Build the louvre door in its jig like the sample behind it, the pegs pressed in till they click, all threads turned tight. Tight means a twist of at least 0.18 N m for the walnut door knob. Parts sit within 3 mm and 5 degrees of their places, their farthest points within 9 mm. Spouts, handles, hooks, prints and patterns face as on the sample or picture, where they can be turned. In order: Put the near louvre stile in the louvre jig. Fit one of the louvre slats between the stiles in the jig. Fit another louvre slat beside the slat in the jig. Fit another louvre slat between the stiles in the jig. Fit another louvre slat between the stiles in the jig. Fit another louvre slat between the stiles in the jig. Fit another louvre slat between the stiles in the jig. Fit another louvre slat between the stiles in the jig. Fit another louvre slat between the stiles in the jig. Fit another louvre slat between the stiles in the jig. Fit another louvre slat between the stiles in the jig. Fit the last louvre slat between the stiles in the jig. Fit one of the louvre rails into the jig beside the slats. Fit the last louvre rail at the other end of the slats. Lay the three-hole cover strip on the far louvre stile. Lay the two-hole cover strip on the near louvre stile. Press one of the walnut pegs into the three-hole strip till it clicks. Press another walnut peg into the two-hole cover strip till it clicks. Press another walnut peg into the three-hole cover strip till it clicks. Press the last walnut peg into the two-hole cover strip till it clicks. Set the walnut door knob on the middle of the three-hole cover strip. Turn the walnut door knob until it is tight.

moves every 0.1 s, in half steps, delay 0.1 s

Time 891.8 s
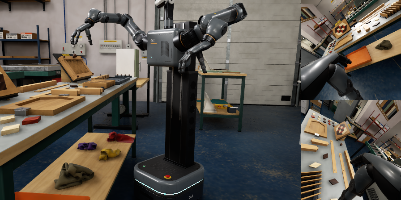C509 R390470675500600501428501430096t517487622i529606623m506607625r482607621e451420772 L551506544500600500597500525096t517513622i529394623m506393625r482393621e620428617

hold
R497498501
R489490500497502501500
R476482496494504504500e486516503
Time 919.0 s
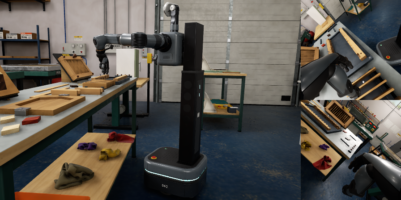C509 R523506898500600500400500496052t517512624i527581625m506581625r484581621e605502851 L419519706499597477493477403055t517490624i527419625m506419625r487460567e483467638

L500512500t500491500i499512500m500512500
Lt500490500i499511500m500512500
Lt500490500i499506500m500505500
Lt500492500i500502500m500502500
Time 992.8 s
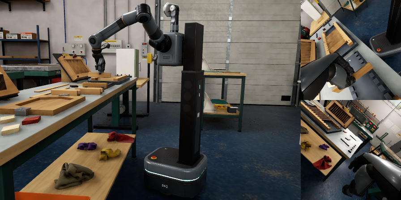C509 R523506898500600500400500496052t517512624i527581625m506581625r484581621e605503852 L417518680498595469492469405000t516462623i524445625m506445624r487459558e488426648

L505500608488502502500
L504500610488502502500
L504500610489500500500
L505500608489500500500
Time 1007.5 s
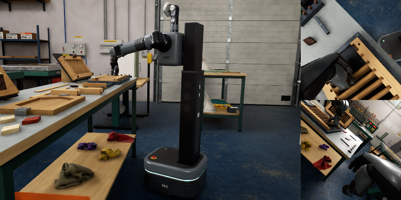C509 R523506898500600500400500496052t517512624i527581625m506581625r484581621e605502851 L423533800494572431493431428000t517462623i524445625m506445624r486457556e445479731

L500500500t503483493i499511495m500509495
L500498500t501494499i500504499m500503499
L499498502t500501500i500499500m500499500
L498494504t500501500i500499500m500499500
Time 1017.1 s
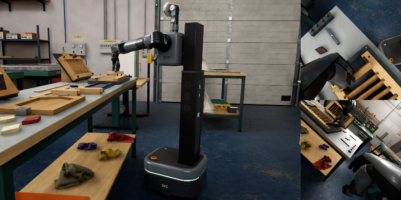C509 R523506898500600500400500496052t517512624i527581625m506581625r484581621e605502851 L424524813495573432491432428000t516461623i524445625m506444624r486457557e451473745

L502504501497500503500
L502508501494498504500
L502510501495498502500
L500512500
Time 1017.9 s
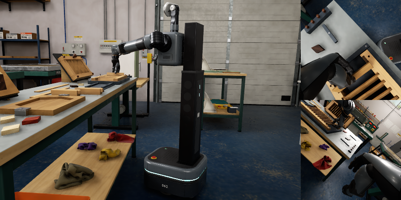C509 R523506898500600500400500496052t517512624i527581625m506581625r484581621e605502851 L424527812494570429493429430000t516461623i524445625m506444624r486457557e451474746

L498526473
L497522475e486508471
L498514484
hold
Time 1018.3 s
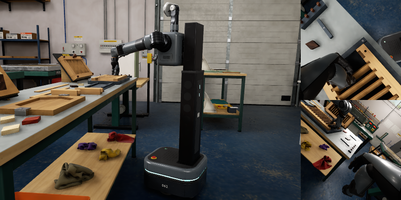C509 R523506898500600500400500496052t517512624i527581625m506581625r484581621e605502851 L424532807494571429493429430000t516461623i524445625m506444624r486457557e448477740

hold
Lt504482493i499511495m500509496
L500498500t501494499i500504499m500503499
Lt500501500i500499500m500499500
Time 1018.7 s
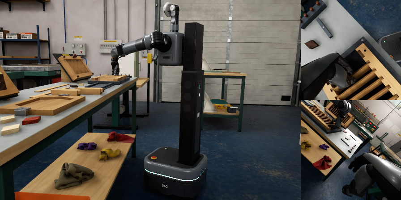C509 R523506898500600500400500496052t517512624i527581625m506581625r484581621e605502851 L424533807494571429493429430000t517461623i524445625m506444624r486457557e448477739

L501496503t500501500i500499500m500499500
L502482512t500501500i500498500m500498500
L501466518t500502500i500498500m500498500
L503452514t500505499i501495499m500495499r500501501
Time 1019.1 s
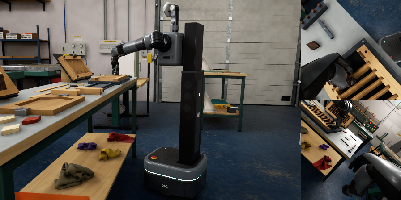C509 R523506898500600500400500496052t517512624i527581625m506581625r484581621e605502851 L424530808494571429493429430006t516463624i525441625m506441625r486457557e449476740

L502448505t500505500i500496499m500495499r500501505
L500456500i500497500m500497500
L500470500i500499500m500500501r500501505
L500486500r500501505
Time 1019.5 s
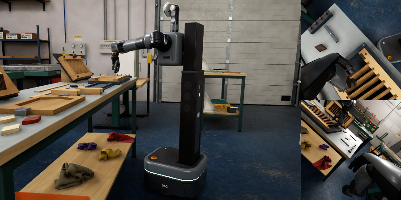C509 R523506898500600500400500496052t517512624i527581625m506581625r484581621e605502851 L424520810494571430493429430015t516468624i525437625m506437624r487458561e449472742

Lt501500500r500501505
hold
L500500500
Rt500504500i500497500m500497500r500497500 L501500498t500503500i500498500m500497500
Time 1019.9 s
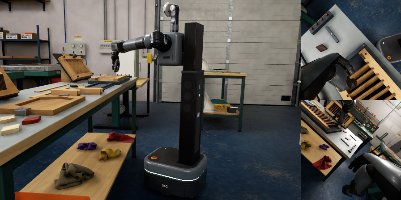C509 R523506898500600500400500496052t517512624i527581625m506581625r484581621e605502851 L424519810494571429493429430014t517469624i525438624m506438625r487460566e448471742

Rt500506500i500495500m500495500r500495500 L505496489502494501500t500508500i501492500m500492500
Rt500506500m500495500r500495500 L507492477504486500500t500513500i501487500m500486500
Rt500505500i500495500m500495500r500494500 L510486459506476500500t500517500i502483500m500483500e472502441
Rt500504500i500495500m500495500r501494500 L516482446506468500500t500514500i501486500m500486500e468492426
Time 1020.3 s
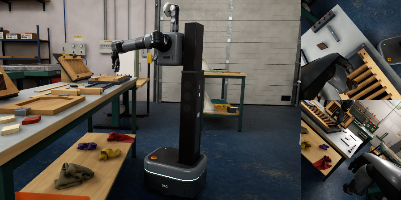C509 R523506898500600500400500496042t517518624i526576625m506577625r485577621e605502851 L425518807499572431499431428033t517478624i526428625m506428625r487459566e447472739

Rt500504500i500495500m500495500r501494499 L518480440508466501500e471494419
Rt500504500i500495500m500495500r501494499 L519480439508464501500e478498413
Rt500504500i500495500m500495500r501494500 L516482435508462501500e481484410
Rt500504500i499495500m500495500 L514482434507462503500e487480410
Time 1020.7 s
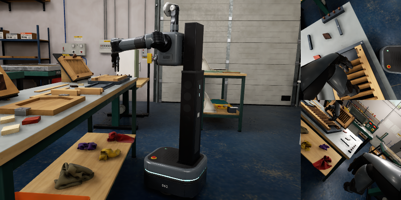C509 R523506898500600500400500496032t517522624i526571625m506571625r485570621e605502851 L430514794515576437519435426055t517489624i527417624m506417625r487459566e441471721

Rt500504500i499495500m500495500r500496500 L513482432506464502500e495488412
Rt500505500i499495500m500495500r500495500 L512482429506464500500
Rt500505500i499494500m500495500r500494500 L508484428507464503500
Rt500505500i499494500m500495500 L505484426507464503500
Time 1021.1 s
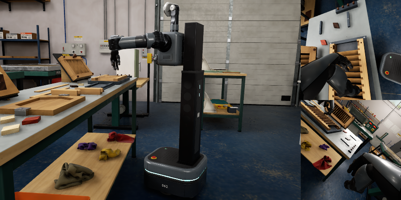C509 R523506898500600500400500496021t517527624i525564625m506565625r486564621e605502851 L433510779529580448540440431056t517489624i527417624m506417625r487459566e439469701

Rt500505500i499494500m500495500r500495500 L501486425507464503500
Rt500505500i499494500m500495500r501494500 L498486421507464505500
Rt500505500i499494500m500495500 L495488418504464506500
Rt500505500i499494500m500495500r501494500 L494490415504464506500
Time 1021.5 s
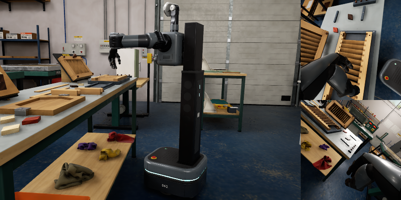C509 R523506898500600500400500496010t517532624i524558625m506559625r486558621e605502851 L433508765538584460558445440056t517489624i527417624m506417625r487459566e444466680

Rt500505500i500495500m500495500r500495500 L490492414506464507500
Rt500505500m500495500 L489492411504464506500
Rt500506500 L489492411504464506500
Rt500504499i500497499 L487494410504464506500
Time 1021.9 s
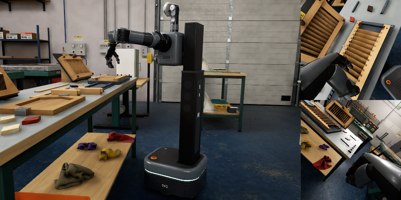C509 R523506898500600500400500496000t517538624i524552625m506553625r487552621e605502851 L431506744543587477577451459056t517489624i527417624m506417625r487459566e455458660

Rt501514495i499491496m500496498 L484494407503464508500
Rt502518492i499489495m500494497 L481494404501464509500
Rt502519492i499489495 L481496404501464509500
Rt502510497i499493498m500497499 L482498402501464509500
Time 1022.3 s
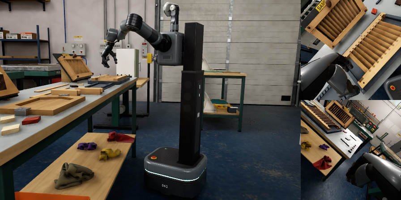C509 R523506898500600500400500496000t516542623i524551625m506550624r487551621e605502851 L428505727542590489587457477056t517489624i527417624m506417625r487459566e475439648

Rt501500500i500498499m500499500 L480498401501464509500
Ri500498499m500499500 L480498401501464509500e577446508
Rt500500499i500499499m500501500 L481500399501464509500e566462508
Ri500501500m500501500 L481502399498464510500
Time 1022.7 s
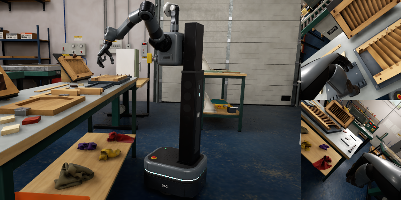C509 R523506898500600500400500496000t516539624i524550625m506550624r487551621e605502851 L423505704537593502593463505056t517489624i527417624m506417625r487459566e494423648

Rm500501500 L482504397496464509500
Rt501504499i500501500m500499500 L482504397496464509500
L481504399496464509500
L483504400496464509500
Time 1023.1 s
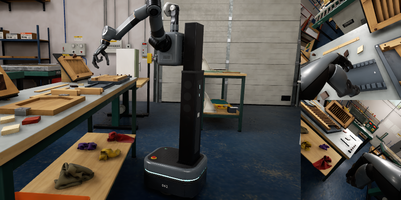C509 R523506898500600500400500496000t516539623i524549624m506551624r487551621e605502851 L419505681528595509590470531056t517489624i527417624m506417625r487459566e505416651

L486506399494464508500e516500498
Ri500502500 L489506400494464508500e511506494
Ri500502500 L489508400494464508500
Ri500502500 L491508401494464508500
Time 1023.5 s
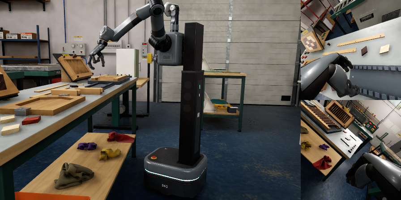C509 R523506898500600500400500496000t516539623i524549624m506550625r487551621e605502851 L416507659519597513580477555056t517489624i527417624m506417625r487459566e508415651

Ri500502500 L493508402493464506500
Ri500502500 L495508403493464506500
Ri500502500 L498510404491464505500
Ri500502500 L502510406491464505500
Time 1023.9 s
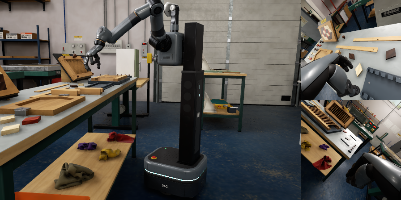C509 R523506898500600500400500496000t516539623i524549624m506550625r487551621e605502851 L414509638511599513563483576056t517489624i527417624m506417625r487459566e507414652

Rt501503499 L507510405491464505500
L509510411491466505500
L513512410490464504500
L515512411490464504500
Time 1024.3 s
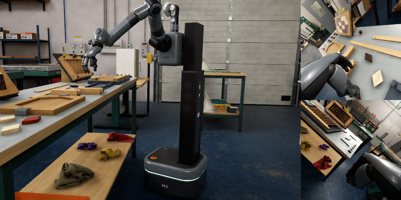C509 R523506898500600500400500496000t516538623i524549624m506550625r487551621e605502851 L415511618504600509541490591056t517489624i527417624m506417625r487459566e503415651

L518512414490464502500
L519512417490466502500
L515518428492470503500
Ri500503500 L513524443493476501500
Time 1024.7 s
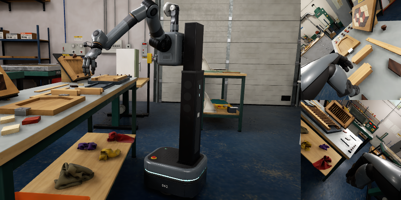C509 R523506898500600500400500496000t516538623i524549624m506550625r487551621e605502851 L419514599501600503516497599056t517489624i527417624m506417625r487459566e498418650

Ri500503500 L508538464496486500500
Ri500503500 L502550484497494501500
Ri500502500 L500546494
Ri500502500 L500530500
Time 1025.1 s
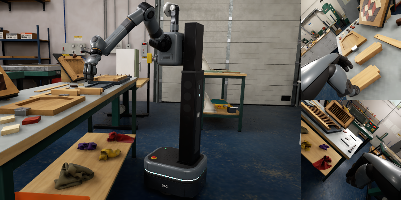C509 R523506898500600500400500496000t516538623i524549624m506550625r487551621e605502851 L420521592500600500506500600056t517489624i527417624m506417625r487459566e493423648

L501514503
hold
Rt500503498i500503500
Ri500503500
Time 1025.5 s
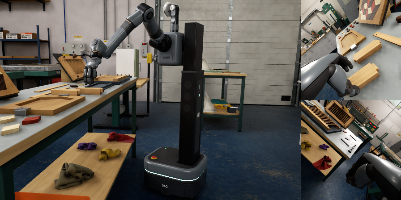C509 R523506898500600500400500496000t515538623i524549624m506550625r487551621e605502851 L420525592500600500506500600056t517489624i527417624m506417625r487459566e491425647

Ri500503500 L498502499
Ri500503500 L492514499
Ri500502500 L486526498
L487532499
L494532500
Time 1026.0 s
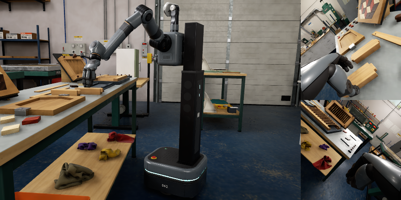C509 R523506898500600500400500496000t515538622i524549624m506550624r487551621e605502851 L418529592500600500506500600056t517489624i527417624m506417625r487459566e490427646

Rt501504499 L498526499
Ri500503500 L500520500
Ri500503500 L501512503
Ri500503500 L500504500
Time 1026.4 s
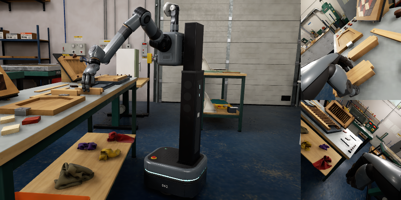C509 R523506898500600500400500496000t515538622i524549624m506550624r487551621e605502851 L418535592500600500506500600056t517489624i527417624m506417625r487459566e487431645

Ri500503500
Ri500503500
Ri500503500 Lt500496500i500503500m500503500
Ri500503500 Lt500494500i500505500m500505500
Ri500503500 Lm500505500
Ri500503500 Lt500496500i500505500m500505500
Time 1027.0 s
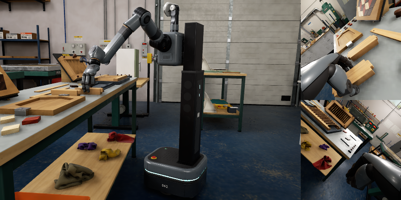C509 R523506898500600500400500496000t515538622i524549624m506550624r487551621e605502851 L418535592500600500506500600051t517486624i527419624m506419625r487459566e487431645

Ri500503500 Lt500496500i500505500m500505500
Ri500503500 Lt500496500i500505500m500505500
Ri500502500 Lt500501500i500499500m500501500
Lt501483497i499507499m500508498r500500499
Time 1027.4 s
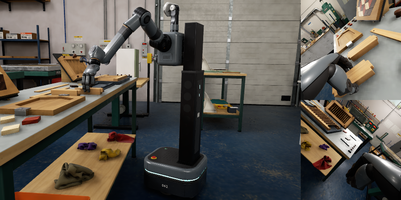C509 R523506898500600500400500496000t515538622i524549624m506550624r487551621e605502851 L418535592500600500506500600043t517484624i526424625m506424625r487459566e487431645

Lt503466489i499516496m500516494r500500497
Ri500503500 Lt505454481i498523494m500523491
Ri500503500 L500496500t505456482r500500497
Ri500503500 L500484500t505455481i498525493m500525490r500500497
Ri500503500 L500468500
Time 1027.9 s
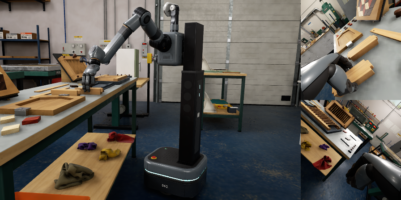C509 R523506898500600500400500496000t515538622i524549624m506550624r487551621e605502851 L418534592500600500506500600038t516480623i526425624m506425625r487459563e487431645

Ri500503500 L502446501r500500497
Ri500503500 L501428503
Ri500503500 L500420511500502500500t507455481r500500497
Ri500503500 L497428527500510500500
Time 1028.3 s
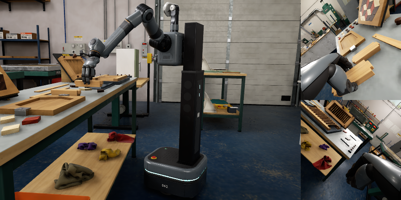C509 R523506898500600500400500496000t515538622i524549624m506550624r487551621e605502851 L418522592499600500507500600038t515480623i526426624m506425625r487459560e491426647

Ri500503500 L490452554500520500500
Ri500502500 L487474579500530500500r500499498
L485488593500536500500
L486496598500538500500
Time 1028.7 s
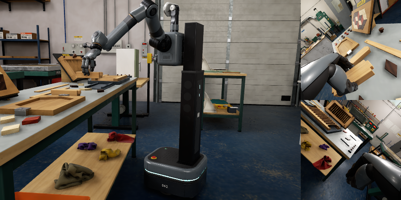C509 R523506898500600500400500496000t515538622i524549624m506550624r487551621e605502851 L416513605499600500524501597038t515480623i526426624m506425625r487459557e497418650

Ri500503500 L485500600501538498500t508455481r500498499
Ri500503500 L485500600501538498500
Ri500503500 L486498598500538500500
Ri500503500 L486498598502538501500
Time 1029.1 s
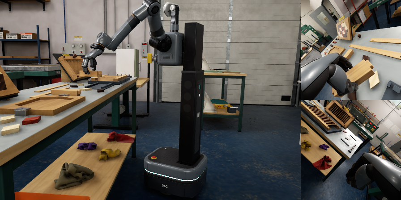C509 R523506898500600500400500496000t515538622i524549624m506550624r487551621e605502851 L412513627500600499551500586038t517480624i526425624m506425625r486457556e501414653

Ri500503500 L488498597502536501500
Ri500503500 L488498597500536500500
Ri500503500 L489500595500538500500
Ri500503500 L489500595502538501500
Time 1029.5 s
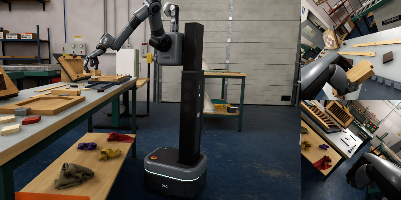C509 R523506898500600500400500496000t515538622i524549624m506550624r487551621e605502851 L410513648500600499572501569038t517480624i526425624m506426625r486457556e503413653

Ri500502500 L492500594502538501500
L492498594500538500500
L494498593500538500500
Ri500503500 L495498591500538500500
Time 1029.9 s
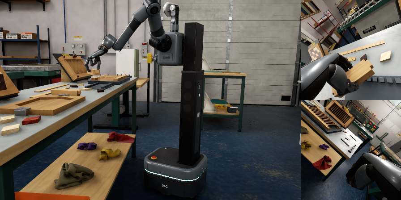C509 R523506898500600500400500496000t515538622i524549624m506550624r487551621e605502851 L408513669500600499589501545038t517480624i526425624m506426624r486457556e501415653

Ri500503500 L494498593502538501500
Ri500503500 L494498593502538501500
Ri500503500 L497500592501536498500
Ri500503500 L499500592501536498500
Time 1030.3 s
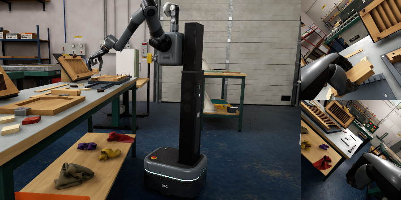C509 R523506898500600500400500496000t515538622i524549624m506550624r487551621e605502851 L407513689500600500598500518038t517480624i526425624m506426625r486457556e498418651

Ri500503500 L498498590500538500500
Ri500503500 L499498591500538500500
Ri500503500 L499498591502538501500
Ri500502500 L502498590502538501500
